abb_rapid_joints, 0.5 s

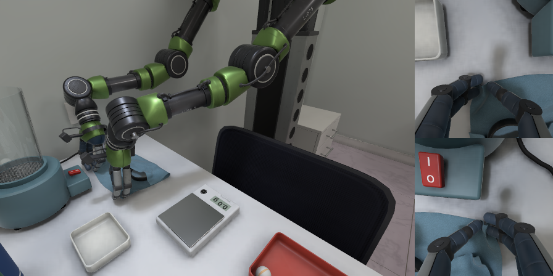R joints 6 31 57 39 -89 70, 683 -214 778, 21 -2 -98, 15 -99 5, 4, tips 0 -11 145, 12 8 147, -12 11 146. L joints -19 40 42 37 -69 85, 685 -44 779, 21 2 -98, -18 -98 -6, 8, tips 0 14 146, 12 -10 147, -12 -13 146. Torso joints 609. Base. Camera 844 430 1181, -65 -59 -47, -67 74 0
T_ROB_R: MoveAbsJ [5.9,31.2,57.0,38.6,-88.5,69.5], vmax, fine, tool0;
T_ROB_R: g_MoveTo 3.9;
T_ROB_R: Set_thumb [0.0,-11.4,145.4];
T_ROB_R: Set_index [11.5,8.1,146.6];
T_ROB_R: Set_middle [-11.5,11.0,146.0];
T_ROB_L: MoveAbsJ [-19.4,39.7,42.4,37.3,-69.2,84.5], vmax, fine, tool0;
T_ROB_L: g_MoveTo 8.4;
T_ROB_L: Set_thumb [0.0,14.0,145.6];
T_ROB_L: Set_index [11.5,-9.8,146.7];
T_ROB_L: Set_middle [-11.5,-13.2,146.5];
Set_torso [609.2];
Set_base [0.0,0.0,0.0];

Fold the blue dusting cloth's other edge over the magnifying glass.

T_ROB_R: MoveAbsJ [5.4,30.7,57.2,38.6,-88.2,69.9], vmax, fine, tool0;
T_ROB_R: g_MoveTo 0.0;
T_ROB_R: Set_thumb [0.0,-2.2,145.8];
T_ROB_R: Set_index [11.5,0.2,146.6];
T_ROB_R: Set_middle [-11.5,4.1,146.3];
T_ROB_L: MoveAbsJ [-20.0,39.7,41.7,37.3,-68.5,84.8], vmax, fine, tool0;
T_ROB_L: g_MoveTo 0.0;
T_ROB_L: Set_thumb [0.0,4.3,145.5];
T_ROB_L: Set_index [11.5,-0.5,146.9];
T_ROB_L: Set_middle [-11.5,-5.3,147.0];
